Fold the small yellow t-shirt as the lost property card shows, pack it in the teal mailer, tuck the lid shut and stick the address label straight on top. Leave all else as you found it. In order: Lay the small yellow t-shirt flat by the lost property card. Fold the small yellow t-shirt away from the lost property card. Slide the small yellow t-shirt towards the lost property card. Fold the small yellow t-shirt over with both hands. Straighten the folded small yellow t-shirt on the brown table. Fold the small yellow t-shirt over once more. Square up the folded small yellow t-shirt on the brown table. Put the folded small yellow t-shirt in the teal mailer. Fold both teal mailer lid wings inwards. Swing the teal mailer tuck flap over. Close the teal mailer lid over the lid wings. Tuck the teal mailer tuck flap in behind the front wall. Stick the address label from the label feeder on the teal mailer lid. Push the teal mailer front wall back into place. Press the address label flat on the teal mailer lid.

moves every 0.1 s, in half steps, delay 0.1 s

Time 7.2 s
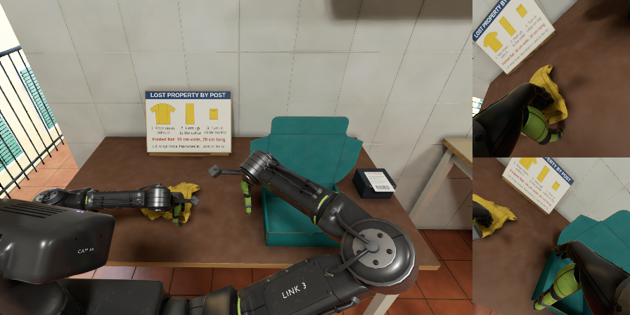C537 R510642391500600499502501600096t515488623i521606624m504606625r487607622l472604602e552585303 L448686410500600500499500400054t515488624i521419625m504419625r488418622l472416609e371637376

L498506498
L498506498
L498508498
L498508498
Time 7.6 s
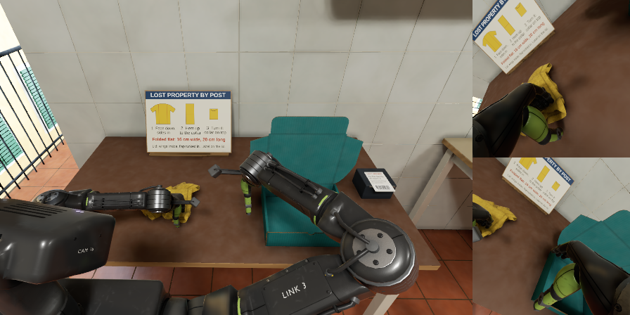C537 R510642391500600499502501600096t515488623i521606624m504606625r487607622l472604602e552585303 L448687409500600500499500400054t515488624i521419625m504419625r488418621l472416609e371638376

L500508498
L498498498m500499501
L498496498
Lr499501500
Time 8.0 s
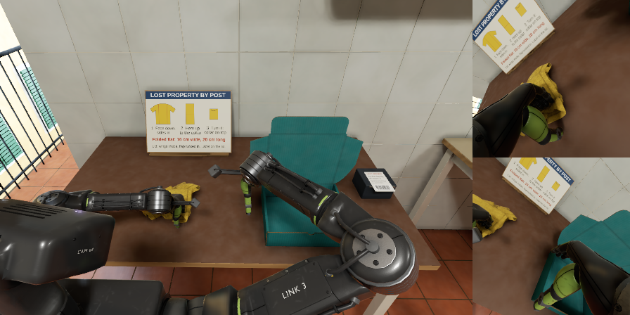C537 R510642391500600499502501600096t515488623i521606624m504606625r487607622l472604602e552585303 L448688410500600501499501400054t515488624i521419625m504419625r488418621l472416609e371639376

hold
hold
Li501500500
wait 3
Lm499498500r501500500
L500502498
hold
L498502498t500498500i500501500m500500501r500501501l500501500
